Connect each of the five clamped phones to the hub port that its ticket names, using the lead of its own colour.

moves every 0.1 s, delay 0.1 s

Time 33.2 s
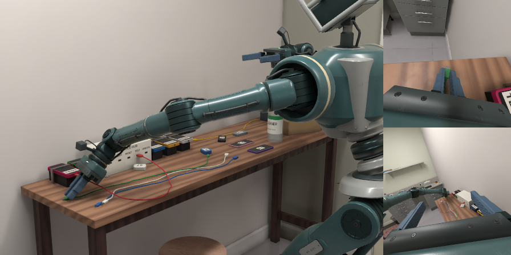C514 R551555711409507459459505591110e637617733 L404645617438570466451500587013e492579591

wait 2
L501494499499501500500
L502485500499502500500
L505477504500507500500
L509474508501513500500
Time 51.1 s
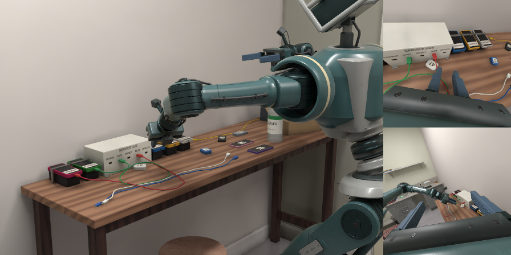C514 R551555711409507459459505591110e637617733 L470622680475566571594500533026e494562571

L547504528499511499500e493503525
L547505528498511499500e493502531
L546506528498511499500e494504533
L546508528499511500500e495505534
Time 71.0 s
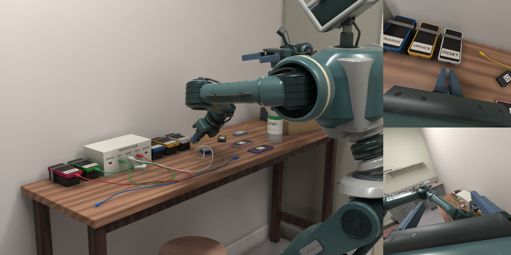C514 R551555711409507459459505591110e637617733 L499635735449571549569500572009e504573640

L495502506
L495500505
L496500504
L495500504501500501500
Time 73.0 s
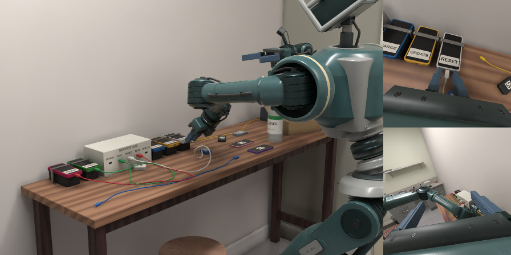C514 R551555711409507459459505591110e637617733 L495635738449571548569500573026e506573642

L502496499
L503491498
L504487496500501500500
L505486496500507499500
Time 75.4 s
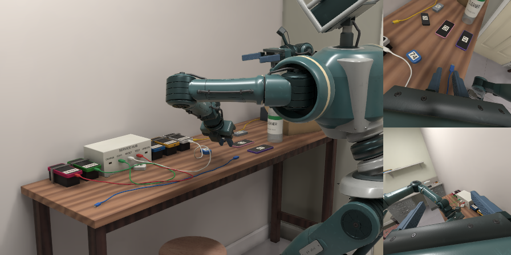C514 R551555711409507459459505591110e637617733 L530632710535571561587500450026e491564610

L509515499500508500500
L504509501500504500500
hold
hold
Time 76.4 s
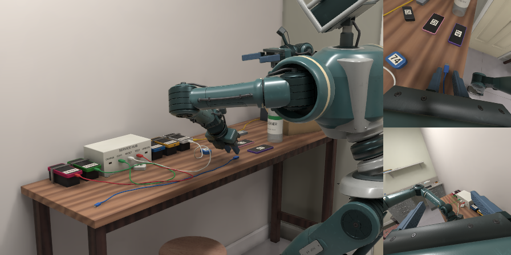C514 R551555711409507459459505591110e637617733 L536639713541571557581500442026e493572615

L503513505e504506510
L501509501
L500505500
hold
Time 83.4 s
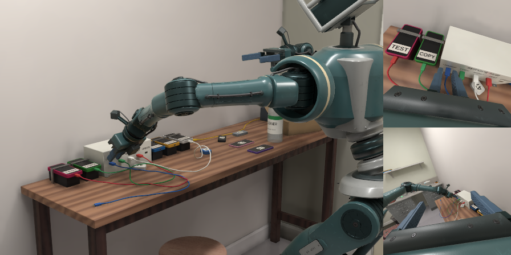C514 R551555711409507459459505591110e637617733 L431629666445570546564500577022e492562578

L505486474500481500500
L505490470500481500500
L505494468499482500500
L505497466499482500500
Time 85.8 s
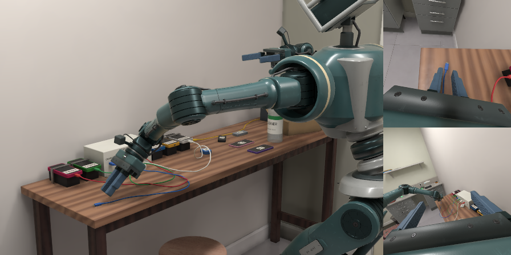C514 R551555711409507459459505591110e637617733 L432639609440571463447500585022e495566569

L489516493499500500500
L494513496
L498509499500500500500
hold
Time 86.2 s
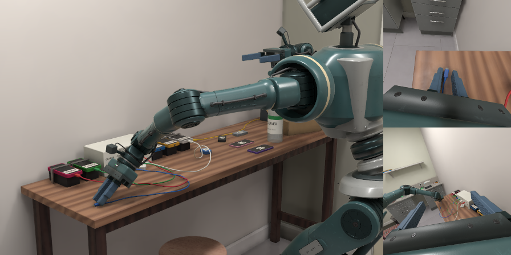C514 R551555711409507459459505591110e637617733 L428645606440570462447501585022e494569571

L501502500
hold
L501502500500500499478
hold
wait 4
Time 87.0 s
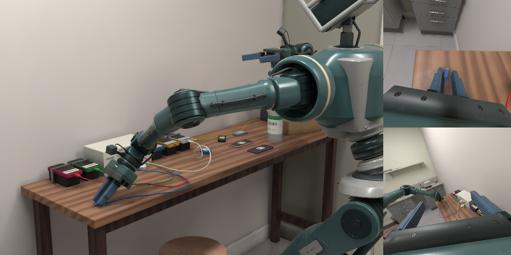C514 R551555711409507459459505591110e637617733 L428645606440570462447500585022e494569571

hold
hold
hold
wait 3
L500494501e499495501
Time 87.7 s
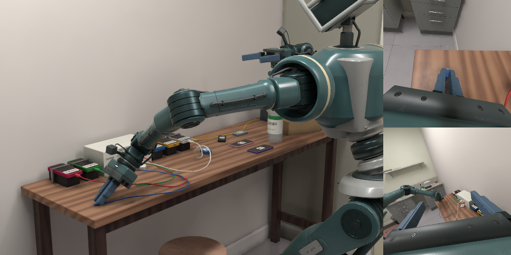C514 R551555711409507459459505591110e637617733 L428645606440570462447500585009e494569571

L500485504500501500500e500491498
L500477512500507500500
L503476517500513500500
L507478525500516500500
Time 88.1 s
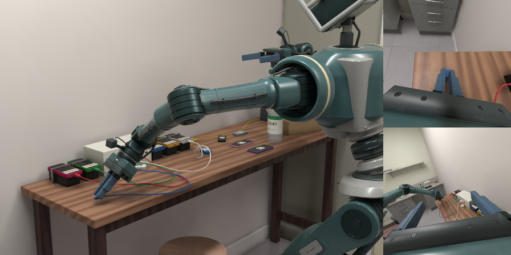C514 R551555711409507459459505591110e637617733 L428639609439571465451500587009e494566570

L512479533500517500500
L516483539500516500500
L519487542500516500500
L521490544500516500500
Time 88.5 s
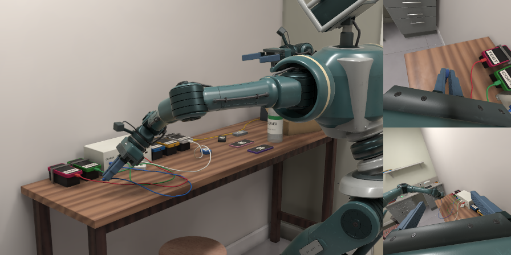C514 R551555711409507459459505591110e637617733 L433630623432571481474501597009e495563568

L523492545501515500500e494495514
L524496546501514499500e493495519
L525498546500514499500e493498522
L525500545500514500500e494500524
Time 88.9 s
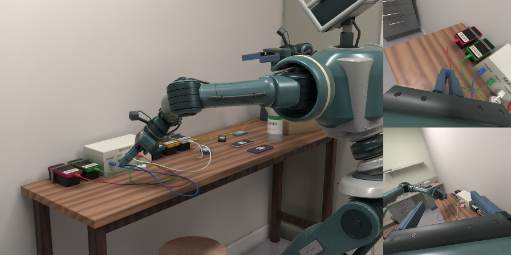C514 R551555711409507459459505591110e637617733 L443626643429571498497500600009e493562574

L525500545500514500500e493499525
L527502546500514500500
L527504546500513500500
L526505545501513499500
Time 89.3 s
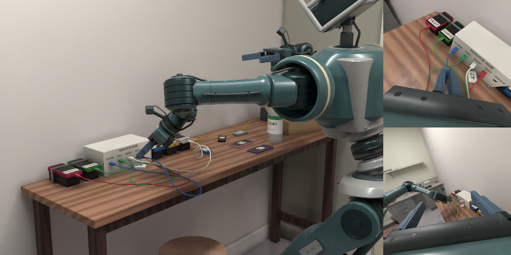C514 R551555711409507459459505591110e637617733 L455627663430571513519501598009e490562586

L525505545501514499500e498501529
L524507545500515500500
L523507546500516500500
L520508544501516500500
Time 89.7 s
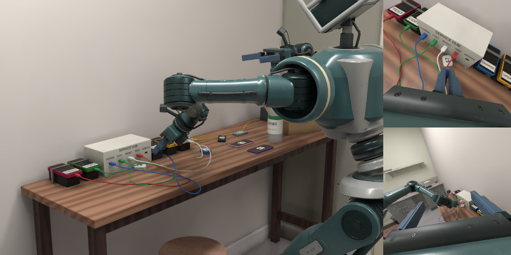C514 R551555711409507459459505591110e637617734 L467629683435571527539501592009e490564600

L516510541501516500500e503504525
L510510535500516500500
L505508527500515499500
L499507518501510499500
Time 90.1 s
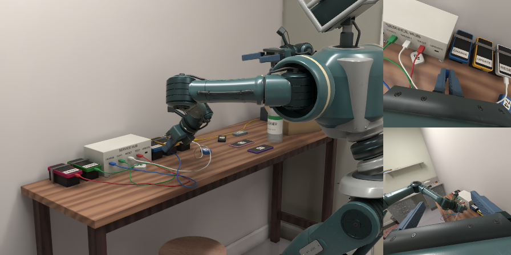C514 R551555711409507459459505591110e637617733 L474633701443571542561501580009e491566610

L496504512501506500500
L497502506500503500500
hold
hold
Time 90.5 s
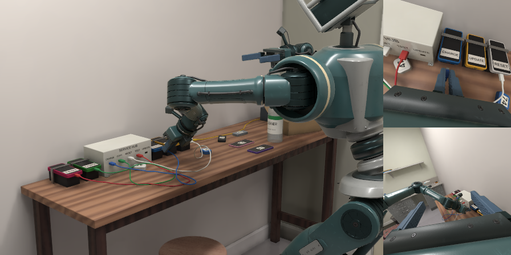C514 R551555711409507459459505591110e637617733 L473635707449571549569500572009e491567612

L497500501501499501500
L494500503
L494500505500499500500
L495500505500499500500
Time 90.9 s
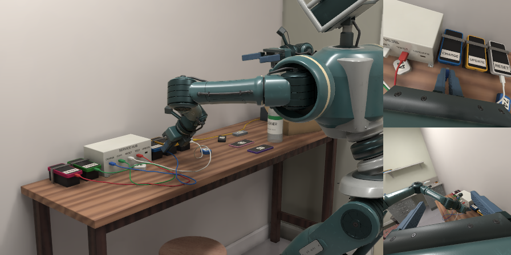C514 R551555711409507459459505591110e637617733 L472635708448570549568500573009e491567613

L495500504
L495500504501500501500
L493500504
L492499505501500501500
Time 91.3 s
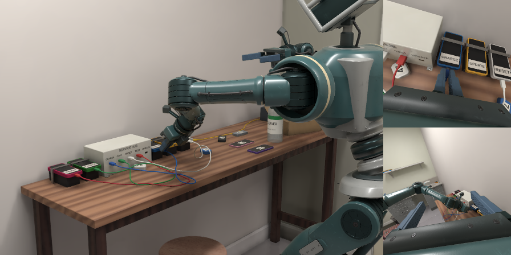C514 R551555711409507459459504591110e637617733 L470635710448570549568500573009e492568614

L490499506501500502500
L488498507502500503500
L486497509
L486497508503499503500
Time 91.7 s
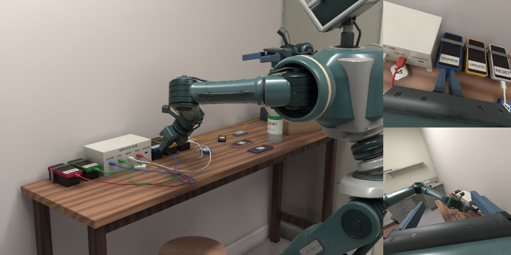C514 R552555711409507459459504591110e637617733 L469635710448570549568500573009e492568615

L485497508503499504500
hold
hold
L492498504502499502521e500498501
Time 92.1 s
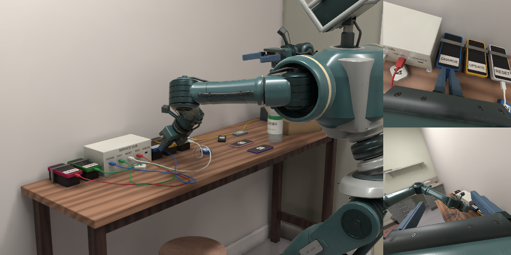C514 R552555711409507459459504591110e637617733 L469635711448570549568500573009e492568615

L498500500501500501500e500498501
L503503498500500500500
L504499498
L502499499
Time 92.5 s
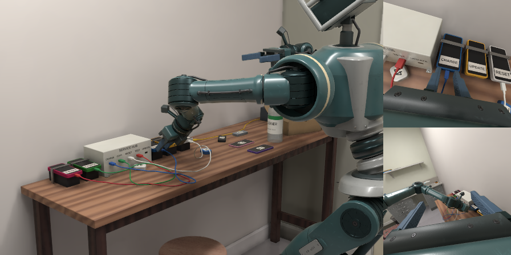C514 R551555711409507459459505591110e638617733 L469635711448570549568500573030e492567615

L501496499
L502490498
L505485495
L511478489
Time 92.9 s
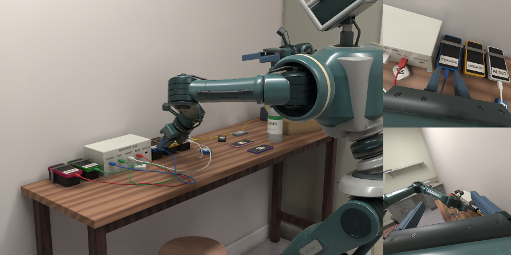C514 R551555711409507459459505591110e638617733 L470632710447569549568500573030e492566614

L519471482
L526469476e497480477
L530471472e498481477
L533474469499500500500e499485477
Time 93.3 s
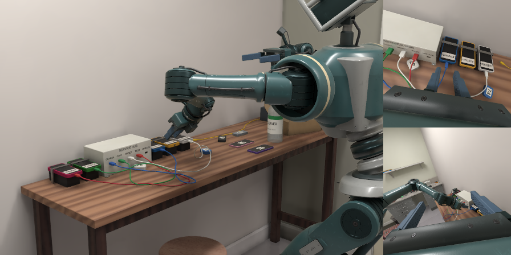C514 R551555711409507459459505591110e638617733 L480620701447569549568500573030e490560606

L533477469e500488479
L531480471e500490480
L528485474e501492485
L522489480
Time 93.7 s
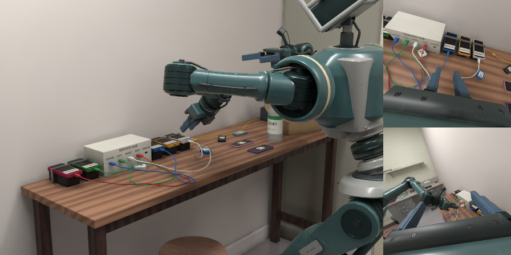C514 R551555711409507459459505591110e637617733 L493610688447569549568500573030e490554597

L515493486
L507496493
hold
hold
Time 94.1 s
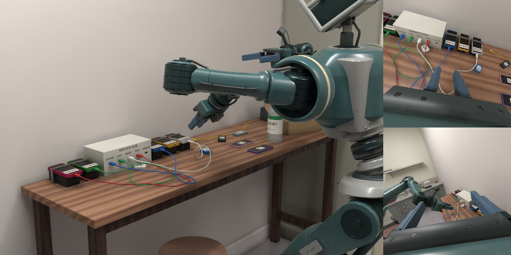C514 R551555711409507459459505591110e637617733 L499607682447570549568500573030e490553593

L500501500
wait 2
B501499500
B502496498
B504492496
B507487494
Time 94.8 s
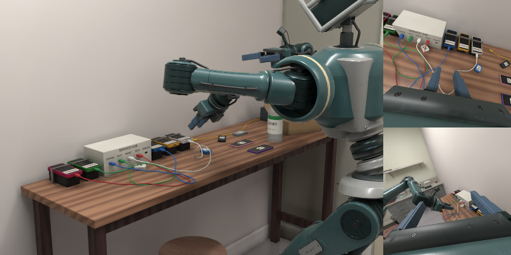C514 R551555712409507459459504591110e638617734 L499608683447570549568500573030e490553594

B509482492
B511478491
B512475489
B514473488
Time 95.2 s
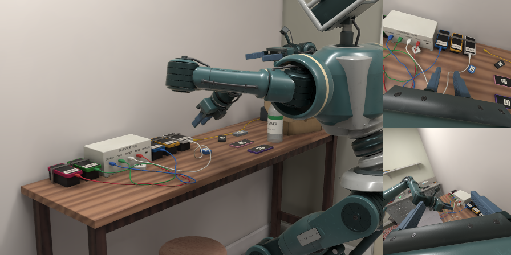C514 R556555721408507461462504592110e643617741 L503608694449570550570500572030e492553605

B516470486
B517467485
B517465485
B518464484
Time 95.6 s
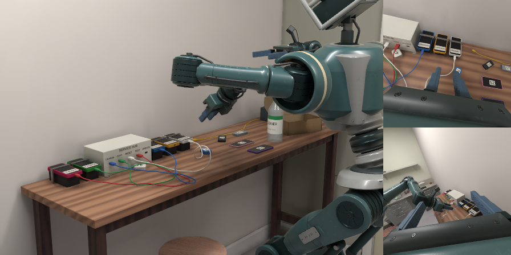C514 R564555738407507465465505594110e652617755 L510608713451570552573500569030e495553625

B519463483
B519463483
B518463484
B518464485
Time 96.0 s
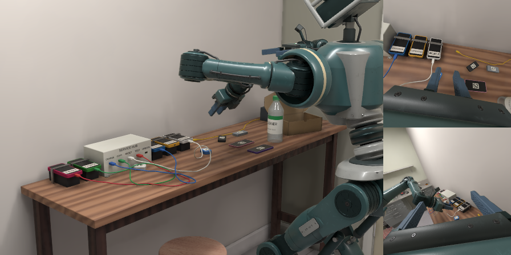C514 R575555758405507470470505595110e663617770 L520608736453570554576500565030e501553648

B517466485
B516468485
B515471487
B514474488
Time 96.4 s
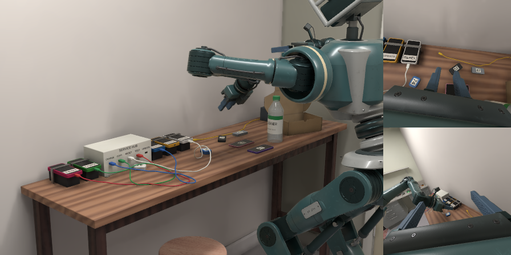C514 R587555776404507475475505597110e675617784 L530608757456570557579500561030e507553670

B512477490
B510480491
B508484493
B506489495
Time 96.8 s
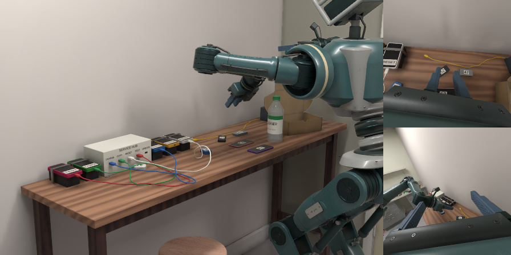C514 R595555789403507478478505597110e684617794 L538608771458570558581500558030e512553685

B503493497
hold
hold
hold
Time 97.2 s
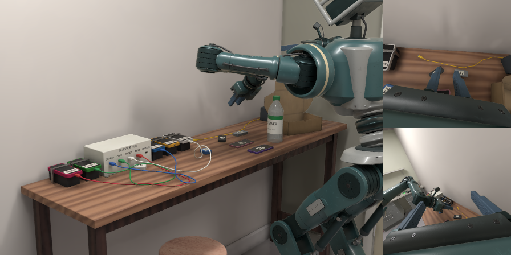C514 R598555793403507479479505598110e687617796 L541608776459570558582500558030e513553690

hold
hold
L501501497500498500492
L502502494500495500500
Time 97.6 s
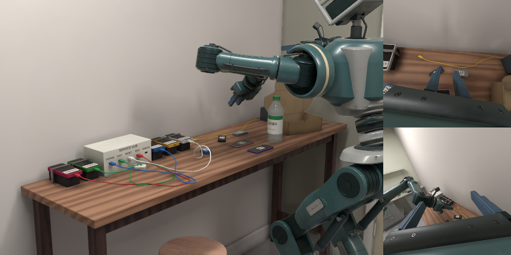C514 R598555792403507479479505598110e686617796 L540608775459570559582500558030e513553690

L501503494500491500500
L498504495500487500500
L494506496499484500500
L492507496499483499500
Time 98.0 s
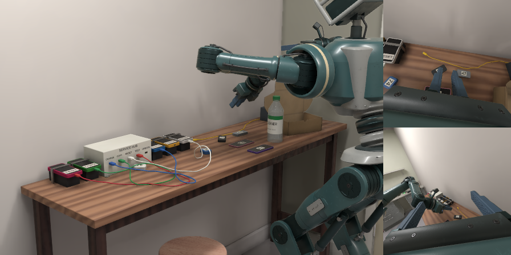C514 R598555792403507479479505598110e686617796 L541609773451570553573500568022e514554694

L490509498499483499500
L488510499499483499500e504503515
L486511500499482499500e504502515
L483511501499482498500
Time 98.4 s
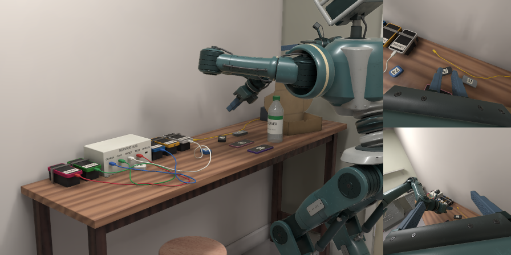C514 R598555792403507479479504598110e686617797 L536613772441571537554500584022e516556701

L482513502499483498500
L482514503499483498500
L481513504499483498500
L480514504500484498500
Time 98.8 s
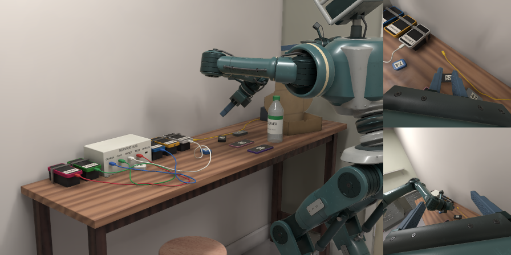C514 R598555792403507479479505598110e687617796 L528618773435574519528500596022e518559706

L479516504500483498500
L479516504500483498500
L480517505500483499500
L481517505500483499500
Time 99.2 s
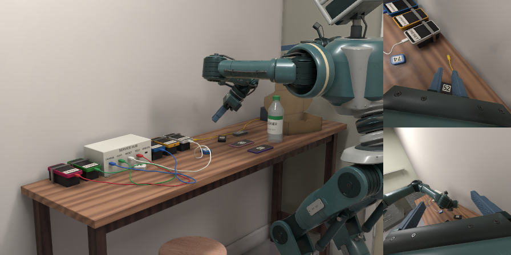C514 R598555792403507479479505598110e687617796 L519625775435576502502500600022e519564711

L482517504500483499500
L484517502500484499500
L487517500501485499500
L490515500501487500500
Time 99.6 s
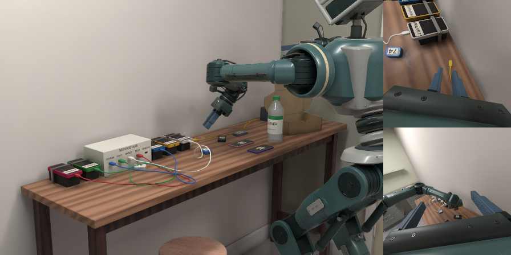C514 R598555792403507479479505598110e687617796 L511633776438577485476500597022e523569716

L493511500500490500500
L497508499500493500500
L499504499
hold
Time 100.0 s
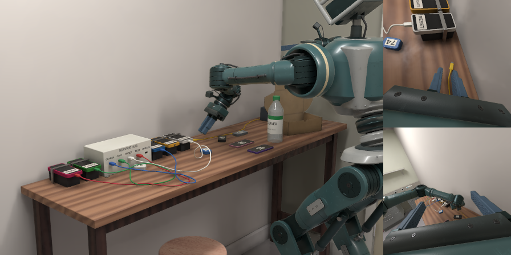C514 R598555792403507479479505598110e687617796 L508638776442578475460500592022e526573720

L500500500500500500500
L500500500
L498501500
L490503501500501500500
L482506502500502500500
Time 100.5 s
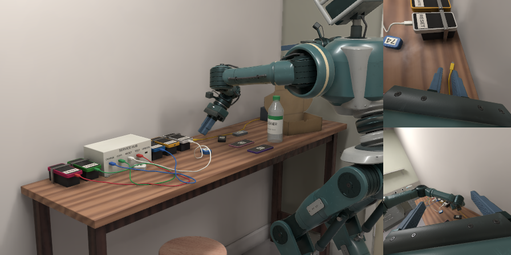C514 R598555792403507479479505598110e687617796 L508639776442578475460500592022e526574720

L483511501500502500500
L488514501500502500500
L494512501500502500500
L499508501
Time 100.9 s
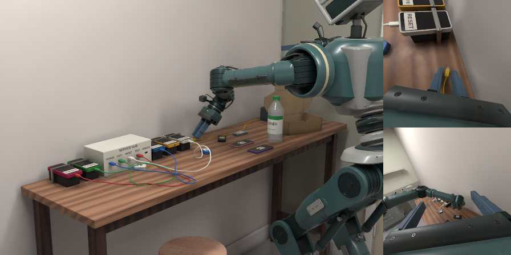C514 R598555792403507479479505598110e687617796 L501643777442578476462500593022e526575719

L500504500
hold
hold
L500501500500500500478
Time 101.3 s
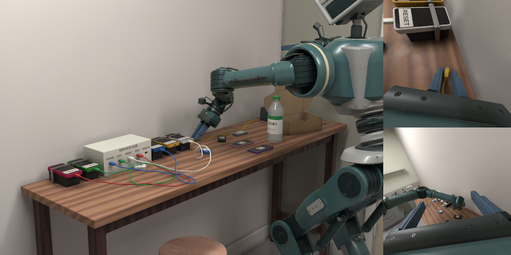C514 R598555792403507479479504598110e687617796 L500645777441578477463500593022e526576719

hold
hold
hold
hold
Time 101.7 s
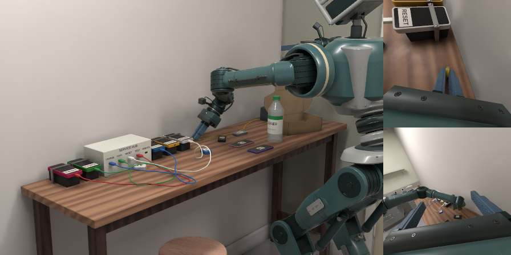C514 R598555792403507479479505598110e687617796 L500645777441578477463499593009e526576720

hold
L501492497
L502483495500502499500
L503475490500508500500
L505473481500513500500e481478472
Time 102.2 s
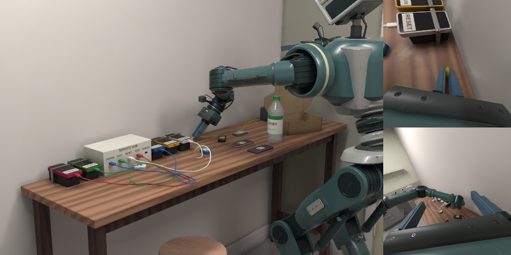C514 R598555792403507479479505598110e687617796 L501641776441578478465500594009e525574718

L507475471500516500500
L508478464499517499500
L507482458499517499500
L505487455500517500500
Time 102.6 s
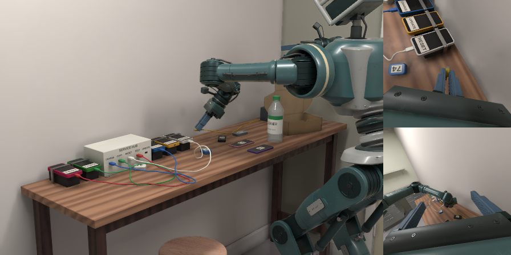C514 R598555792403507479479505598110e686617796 L504630764438578492487500599009e515565701

L502492453500517500500
L499495453500517500500
L495499455500518499500
L491503458500518499500
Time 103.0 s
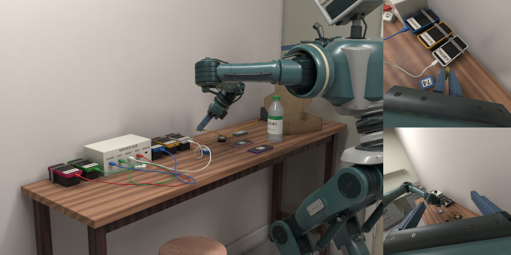C514 R598555792403507479479505598110e686617796 L504626744438578509514500599009e512562672

L487506462500518500500
L483508467500518500500
L479510474500519500500
L476512482500519500500
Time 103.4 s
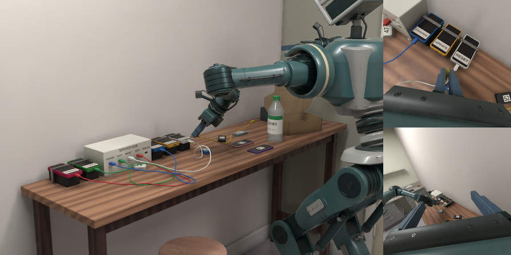C514 R598555792403507479479505598110e686617796 L498629727443578526541500591009e520563642

L477512491500517500500
L479510499500515500500
L484507504500511500500
L489505505500507500500
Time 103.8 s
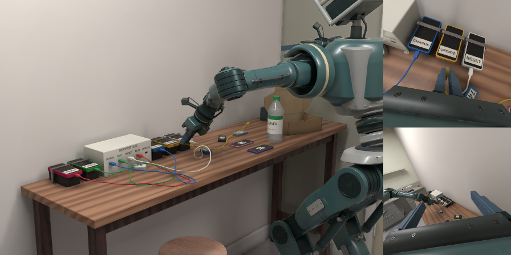C514 R598555792403507479479505598110e686617796 L488634722452578540563500577009e526564631

L494503504
hold
hold
hold
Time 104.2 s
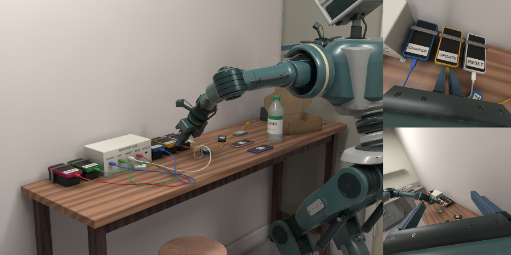C514 R598555792403507479479505598110e686617796 L485635724454578543568500573009e526564632

L502500496
L504500493
L503500494
L502500496
